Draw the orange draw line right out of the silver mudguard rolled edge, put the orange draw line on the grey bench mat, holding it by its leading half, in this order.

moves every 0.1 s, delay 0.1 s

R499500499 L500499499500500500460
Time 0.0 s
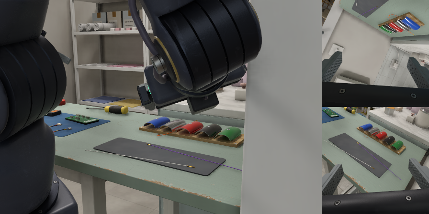C512 R511522373501534594595470510110e474432320 L425513487584543467519533592110e360443444

R498499503 L502502499503503501460
R495498508498500500500 L505505498507506503460
R491497514497500500500 L507508498510509505500
R489496517496500500500 L506509498512511506460
R488496519495500500500 L506509499513513506460
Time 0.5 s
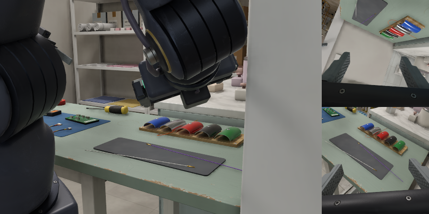C512 R508521377501537593595471511110e470431320 L427515487578551464527525593076e361443445

R486496520494500500500 L505509499514513506461
R485496520494500500500 L504509499514512506500
R484495520493500500500 L504509498513512506500
R484495519493501500500 L504509499513512506500
R484496518493501500500 L503509500513512506500
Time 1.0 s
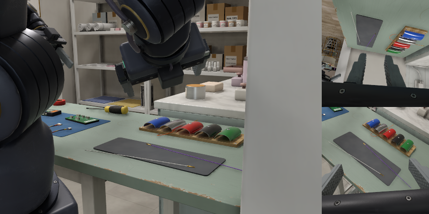C512 R500519389501548588595473514110e455430321 L430521487563568462546506588030e365443446

R483496518493500500500 L503508499513512506500
R483496518492500500500 L502508500513512506500
R482496517492500500500e475504500 L502507500513512506500
R481495517493500500500 L502507500514512506500
R481495516493500500500 L502508500514512506500
